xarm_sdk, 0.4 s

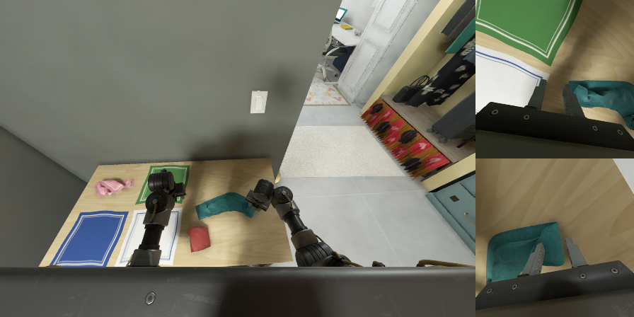R 437 -89 820, 5 9 -99, -48 -87 -10, 42. L 450 292 903, 14 3 -99, 22 -97 0, 33. Base. Head 0 52. Camera 125 0 1632, 61 0 -79, 0 -100 0
right.set_servo_cartesian([436.5, -88.7, 819.8, -174.3, -0.1, -29.0])
right.set_gripper_position(326)
left.set_servo_cartesian([450.4, 291.6, 902.5, 179.9, -8.1, 13.0])
left.set_gripper_position(257)
base.move(0.0, 0.0, 0.0)
head.move(0.0, 52.1)

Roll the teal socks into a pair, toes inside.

right.set_servo_cartesian([436.7, -87.0, 794.9, -173.1, -0.4, -28.3])
left.set_servo_cartesian([450.4, 291.3, 902.5, 179.9, -8.1, 13.0])
base.move(0.1, 0.0, 0.0)
